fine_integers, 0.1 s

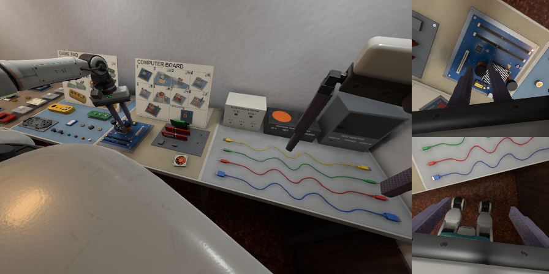R 370 -46 297, 0 0 -100, 0 -100 0, 128. L 294 650 69, 0 0 -100, -84 54 0, 32. Head 38 46. Camera 133 49 495, 54 42 -73, 61 -79 0
37019,-4616,29692,-31415,10,3,12800,29448,65019,6911,-15081,27554,-50,3184,6589,8110

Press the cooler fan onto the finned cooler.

37013,-4630,29697,-31414,32,2,12800,29706,62793,8999,-16235,26873,-55,4484,6571,8113
